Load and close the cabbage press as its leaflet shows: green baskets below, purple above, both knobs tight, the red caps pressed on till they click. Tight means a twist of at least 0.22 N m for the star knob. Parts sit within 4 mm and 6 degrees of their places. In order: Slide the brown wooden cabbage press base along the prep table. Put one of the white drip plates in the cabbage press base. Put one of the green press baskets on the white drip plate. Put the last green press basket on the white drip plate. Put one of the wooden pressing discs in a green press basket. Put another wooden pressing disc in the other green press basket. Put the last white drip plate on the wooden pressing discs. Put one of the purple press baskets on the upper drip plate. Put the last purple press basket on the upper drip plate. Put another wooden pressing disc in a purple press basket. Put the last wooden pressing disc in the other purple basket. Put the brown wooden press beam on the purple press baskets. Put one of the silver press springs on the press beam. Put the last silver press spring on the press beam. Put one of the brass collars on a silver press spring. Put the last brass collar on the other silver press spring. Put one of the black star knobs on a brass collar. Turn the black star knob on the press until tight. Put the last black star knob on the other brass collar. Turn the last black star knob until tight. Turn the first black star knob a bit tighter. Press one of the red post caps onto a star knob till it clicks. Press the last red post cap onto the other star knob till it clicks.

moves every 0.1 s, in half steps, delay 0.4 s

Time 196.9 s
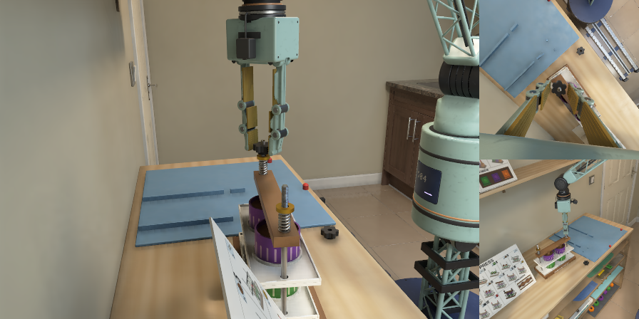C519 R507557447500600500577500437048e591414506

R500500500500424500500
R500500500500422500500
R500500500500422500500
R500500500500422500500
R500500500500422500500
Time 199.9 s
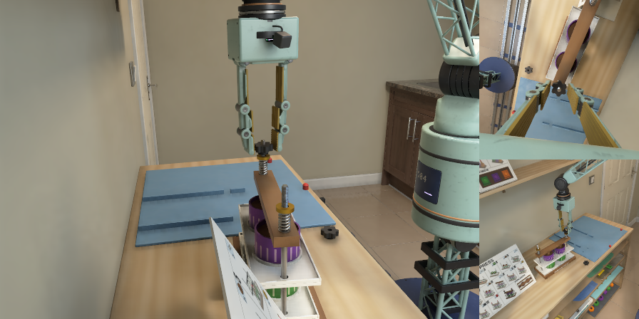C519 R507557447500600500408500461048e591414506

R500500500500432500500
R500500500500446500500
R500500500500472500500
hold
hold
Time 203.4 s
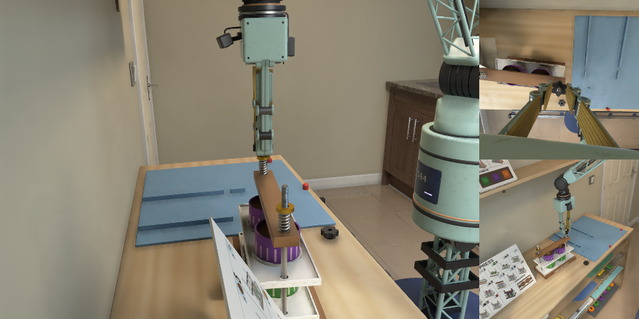C519 R506557447500600500502500600037e591414506

R500500500500578500500
R500500500500578500500
R500500500500578500500
R500500500500578500500
R500500500500578500500
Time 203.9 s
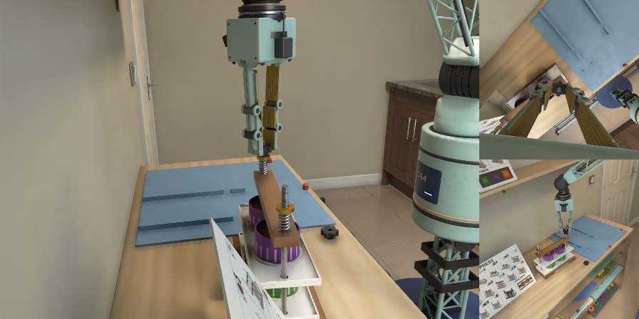C519 R507557447500600500570500571037e591414506

R500500500500578500500
R500500500500578500500
R500500500500578500500
R500500500500572500500
R500500500500566500500
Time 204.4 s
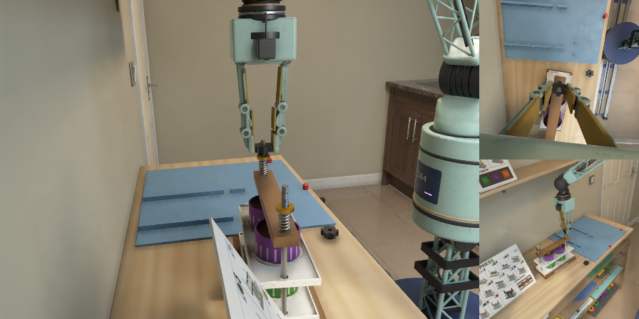C519 R507557447500600500600500503037e591414506

R500500500500546500500
R500500500500520500500
hold
hold
R500500500500500500515
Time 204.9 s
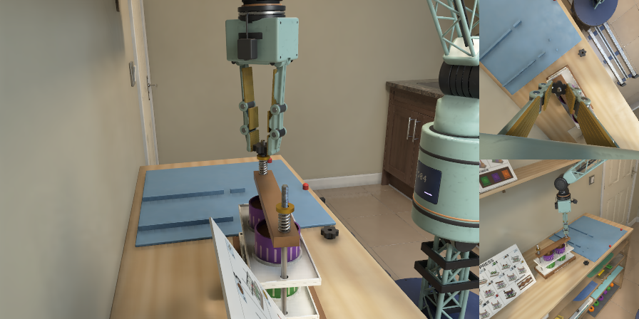C519 R507557447500600500579500439037e591414506

R500500500500500500511
hold
hold
R500500500500494500500
R500500500500470500500
R500500500500446500500
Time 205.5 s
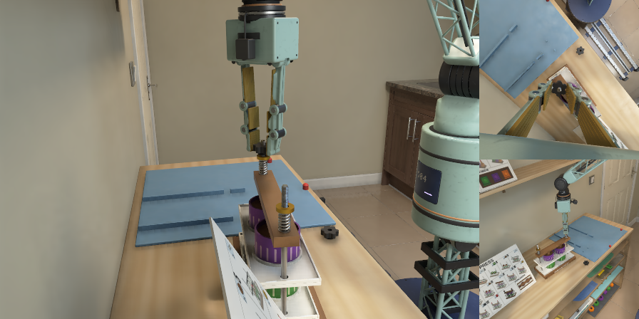C519 R507557447500600500577500436045e591414506

R500500500500432500500
R500500500500424500500
R500500500500422500500
R500500500500422500500
R500500500500422500500
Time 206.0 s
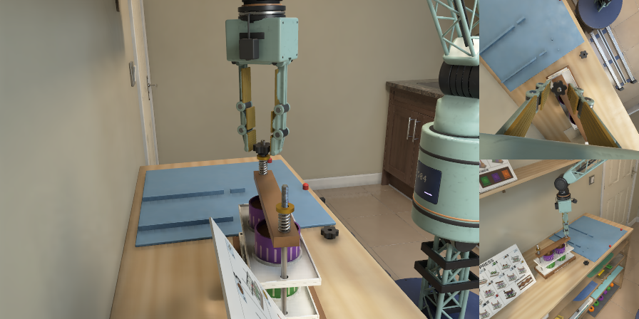C519 R507557447500600500589500454048e591414506

R500500500500422500500
R500500500500422500500
R500500500500424500500
R500500500500422500500
R500500500500422500500
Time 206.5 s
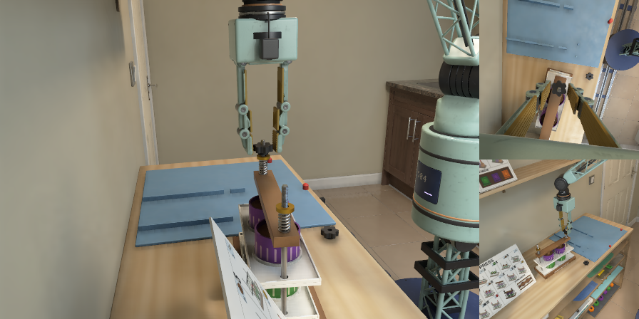C519 R507557447500600500596500528048e591414506

R500500500500424500500
R500500500500424500500
R500500500500422500500
R500500500500422500500
R500500500500422500500
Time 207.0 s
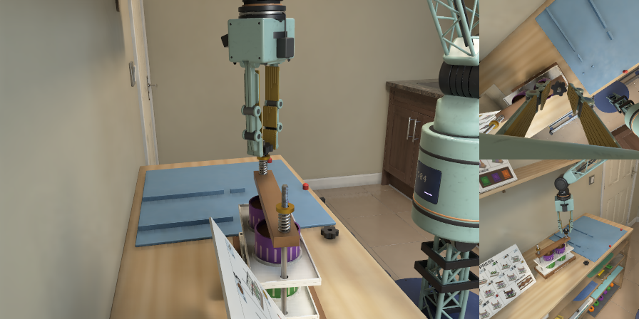C519 R507557447500600500550500586048e591414506

R500500500500422500500
R500500500500424500500
R500500500502424500500
R500500500502424500500
R500502500500422500500
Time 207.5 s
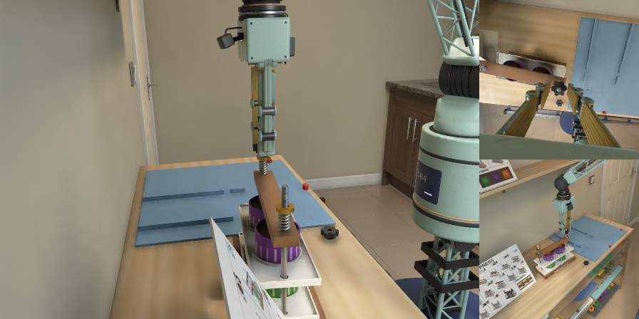C519 R507557447500600500477500597048e591414506

R500500500500422500500
R500500500500422500500
R500500500500422500500
R500500500500424500500
R500500500500424500500
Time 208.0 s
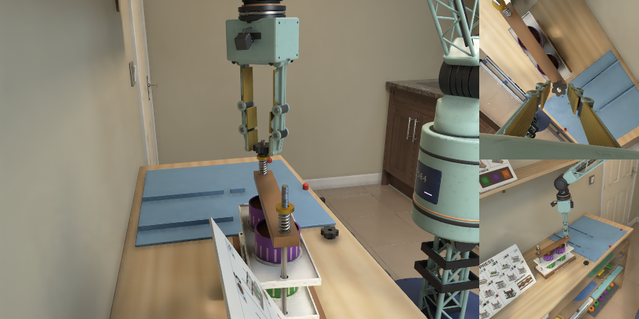C519 R507557447500600500416500555048e591414506

R500500500500422500500
R500500500500422500500
R500500500500424500500
R500500500500424500500
R500500500500422500500
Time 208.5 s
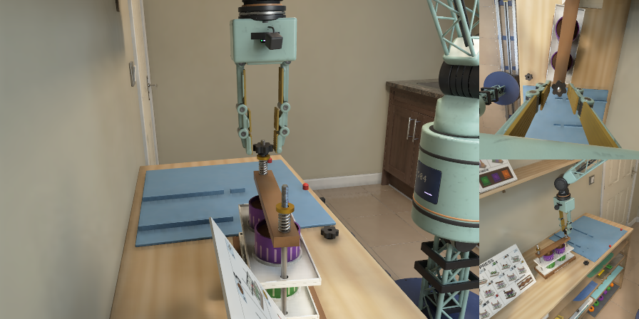C519 R507557447500600500402500482048e591414506

R500500500500424500500
R500500500500428500500
R500500500500438500500
R500500500500462500500
hold
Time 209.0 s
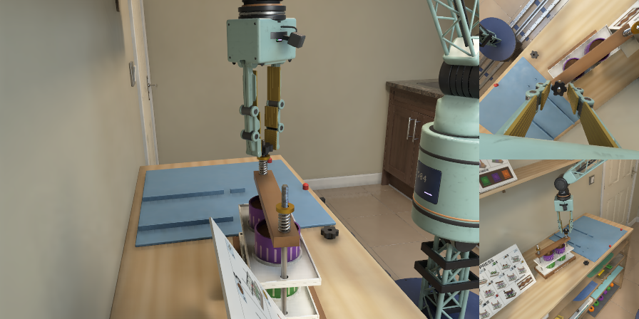C519 R507557447500600500441500419048e591414506

hold
R500500500500500500483
hold
hold
hold
